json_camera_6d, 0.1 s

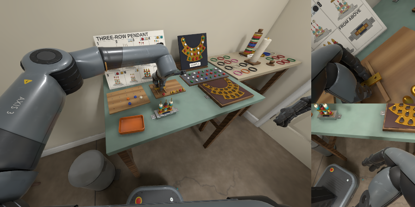R 426 67 286, -44 90 4, -28 -18 94, 96, tips 17 -13 122, 29 106 123, 6 107 125, -18 107 121. L 28 -101 642, -2 65 76, 29 73 -62, 9, tips 16 -32 124, 24 -58 125, 6 -59 125, -13 -40 62. Base. Head -2 46. Camera 1267, 0 -69 -72
{"right": {"position": [0.426, 0.067, 0.286], "rotation": [-0.852, -0.409, -0.327, -0.278, -0.176, 0.944], "gripper": 0.096, "thumb": [0.017, -0.013, 0.122], "index": [0.029, 0.106, 0.123], "middle": [0.006, 0.107, 0.125], "ring": [-0.018, 0.107, 0.121]}, "left": {"position": [0.028, -0.101, 0.642], "rotation": [0.956, -0.213, 0.203, 0.294, 0.727, -0.621], "gripper": 0.009, "thumb": [0.016, -0.032, 0.124], "index": [0.024, -0.058, 0.125], "middle": [0.006, -0.059, 0.125], "ring": [-0.013, -0.040, 0.062]}, "base": [0.000, 0.000, 0.000], "head": [-0.036, 0.804]}

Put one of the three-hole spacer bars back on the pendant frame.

{"right": {"position": [0.426, 0.067, 0.286], "rotation": [-0.852, -0.409, -0.327, -0.278, -0.176, 0.944], "gripper": 0.096, "thumb": [0.017, -0.013, 0.122], "index": [0.029, 0.106, 0.124], "middle": [0.006, 0.107, 0.125], "ring": [-0.018, 0.107, 0.121]}, "left": {"position": [0.027, -0.101, 0.643], "rotation": [0.956, -0.212, 0.204, 0.294, 0.727, -0.620], "gripper": 0.000, "thumb": [0.017, -0.045, 0.120], "index": [0.023, -0.050, 0.122], "middle": [0.006, -0.054, 0.123], "ring": [-0.013, -0.040, 0.060]}, "base": [0.000, 0.000, 0.000], "head": [-0.036, 0.804]}
